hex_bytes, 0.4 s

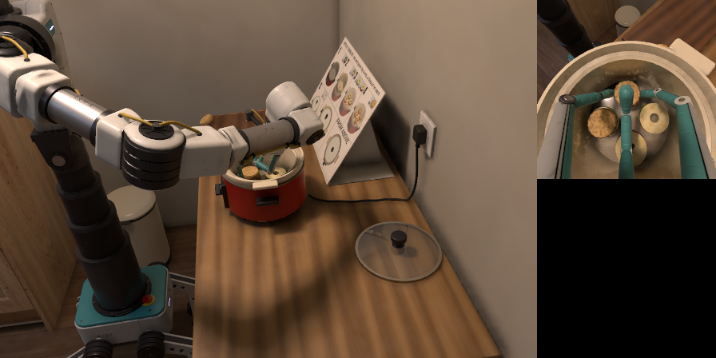R -102 732 1035, -36 87 33, 91 24 34, 61, tips 0 -33 201, 29 19 201, 38 -22 122. Camera 807, -5 58 81, 100 9 0

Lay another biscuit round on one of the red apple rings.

8007FF8008008008019148007278098AD87580C800800800
